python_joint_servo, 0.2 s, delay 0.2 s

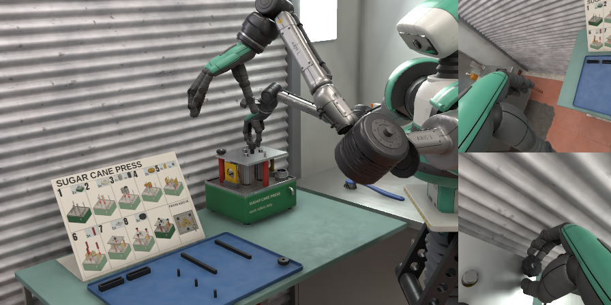R joints 34 51 6 63 20 -76 29, 484 -683 228, -1 -1 -100, 56 -83 0, 35, tips 14 21 124, 24 71 125, 5 71 125, -10 40 59, -21 40 53. L joints 89 41 -44 95 62 -109 38, 504 208 526, 0 0 -100, -100 0 0, 96, tips 15 12 123, 21 -106 124, 4 -106 125, -13 -107 122, -28 -104 102. Torso joints 448. Base. Camera 403 1315 739, 8 -96 -26, -100 -8 -4
right.servo_j([0.590, 0.898, 0.100, 1.104, 0.349, -1.335, 0.512])
right.gripper.move(0.035)
right.move_thumb(0.014, 0.021, 0.124)
right.move_index(0.024, 0.071, 0.125)
right.move_middle(0.005, 0.071, 0.125)
right.move_ring(-0.010, 0.040, 0.059)
right.move_little(-0.021, 0.040, 0.053)
left.servo_j([1.546, 0.713, -0.769, 1.663, 1.087, -1.899, 0.668])
left.gripper.move(0.096)
left.move_thumb(0.015, 0.012, 0.123)
left.move_index(0.021, -0.106, 0.124)
left.move_middle(0.004, -0.106, 0.125)
left.move_ring(-0.013, -0.107, 0.122)
left.move_little(-0.028, -0.104, 0.102)
torso.move(0.448)
base.move(0.000, 0.000, 0.000)

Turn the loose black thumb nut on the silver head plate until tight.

right.servo_j([0.710, 0.965, 0.138, 0.820, 0.894, -1.252, -0.539])
right.gripper.move(0.025)
right.move_thumb(0.015, 0.026, 0.124)
right.move_index(0.023, 0.066, 0.125)
right.move_middle(0.007, 0.065, 0.125)
right.move_ring(-0.010, 0.040, 0.066)
right.move_little(-0.021, 0.039, 0.060)
left.servo_j([1.546, 0.714, -0.769, 1.663, 1.086, -1.899, 0.667])
